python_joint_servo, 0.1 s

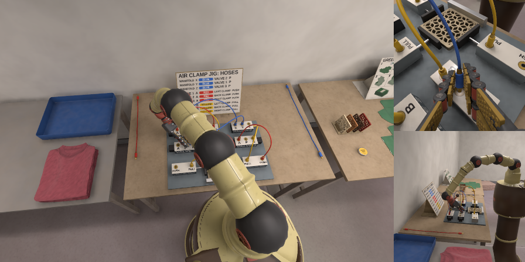R joints -16 75 12 56 -14 82 -11, 560 83 89, -61 -41 -68, -56 83 0, 14. Torso joints 433. Base. Camera 46 176 1108, 49 -15 -86, -29 -96 0
arm.servo_j([-0.274, 1.314, 0.208, 0.986, -0.238, 1.434, -0.195])
arm.gripper.move(0.014)
torso.move(0.433)
base.move(0.000, 0.000, 0.000)

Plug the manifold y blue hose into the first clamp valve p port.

arm.servo_j([-0.279, 1.340, 0.191, 0.951, -0.235, 1.456, -0.197])
arm.gripper.move(0.000)
